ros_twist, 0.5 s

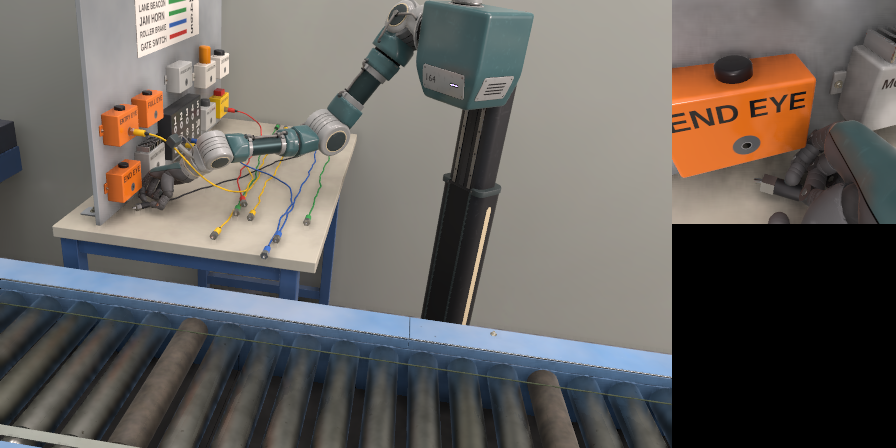R 696 -318 862, 55 10 -83, 20 -98 1, 13, tips 17 27 107, 17 67 108, 6 43 74, -10 40 67, -22 39 59. Base. Camera 1139 989 1486, -56 -71 -43, -81 58 9

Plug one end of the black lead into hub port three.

twist: {linear: {x: 0.000, y: 0.000, z: 0.000}, angular: {x: 0.00, y: 0.00, z: 0.00}}
gripper: {position: 0.018}
thumb: {thumb_x: 0.000, thumb_y: 0.000, thumb_z: 0.000}
index: {index_x: 0.000, index_y: -0.002, index_z: -0.002}
middle: {middle_x: 0.000, middle_y: 0.000, middle_z: 0.000}
ring: {ring_x: 0.000, ring_y: 0.000, ring_z: 0.000}
little: {little_x: 0.000, little_y: 0.000, little_z: 0.000}
cmd_vel: {linear: {x: 0.000, y: 0.000}, angular: {z: 0.000}}
